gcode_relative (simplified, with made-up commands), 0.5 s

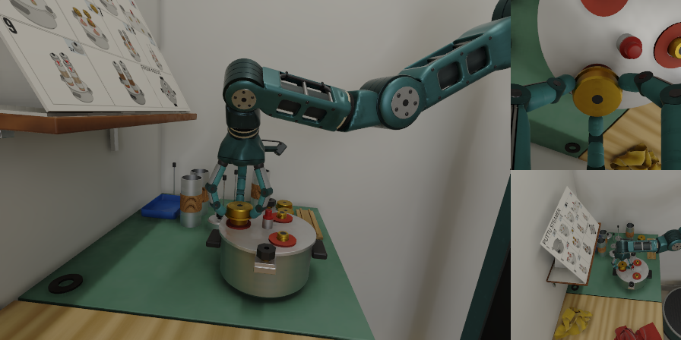R 616 63 145, 0 1 -100, -3 100 1, 55, tips 0 -34 152, 32 18 152, -31 18 152. Base. Camera 576 568 341, 2 -97 -22, -100 -4 7

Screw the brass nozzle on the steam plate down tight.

G91 G1 X-0.4 Y-0.5 Z0.3 A-0.3 B0.1 C55.2 S53.3
M100 (thumb) 0.0 2.3 0.1
M100 (index) -2.5 -1.4 0.2
M100 (middle) 2.3 -1.1 0.1
